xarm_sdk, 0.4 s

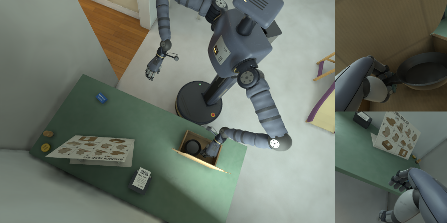R 492 -90 961, 14 10 -98, 81 57 17, 60, tips 15 9 124, 22 84 125, 4 84 125, -13 84 122, -27 87 109. L 333 511 832, 35 7 -94, -64 -71 -29, 0, tips 15 -44 122, 22 -53 124, 5 -44 121, -10 -43 55, -22 -42 51. Base. Camera 634 453 1981, -14 -25 -96, -95 32 5
right.set_servo_cartesian([491.6, -89.8, 961.3, 170.0, 0.1, 125.0])
right.set_gripper_position(528)
right.move_thumb(15.2, 9.2, 124.2)
right.move_index(21.5, 83.6, 125.0)
right.move_middle(3.6, 83.9, 125.4)
right.move_ring(-13.0, 84.3, 121.8)
right.move_little(-27.5, 86.8, 109.2)
left.set_servo_cartesian([333.2, 510.6, 831.9, -162.6, -11.4, -45.9])
left.set_gripper_position(0)
left.move_thumb(15.3, -44.4, 121.5)
left.move_index(22.2, -52.7, 123.5)
left.move_middle(5.3, -44.2, 120.7)
left.move_ring(-10.5, -43.2, 55.2)
left.move_little(-21.9, -41.6, 51.0)
base.move(0.0, 0.0, 0.0)

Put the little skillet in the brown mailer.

right.set_servo_cartesian([491.3, -90.5, 961.2, 170.0, 0.1, 125.0])
right.move_index(21.6, 84.5, 124.8)
right.move_middle(3.6, 84.1, 125.4)
right.move_ring(-12.9, 84.5, 121.8)
right.move_little(-27.0, 86.7, 109.5)
left.set_servo_cartesian([332.0, 509.5, 803.1, -162.6, -11.8, -45.9])
left.move_thumb(12.4, -67.3, 110.6)
left.move_index(20.1, -39.7, 117.8)
left.move_middle(4.3, -34.2, 113.7)
left.move_ring(-10.6, -42.7, 55.9)
left.move_little(-21.1, -40.9, 52.0)
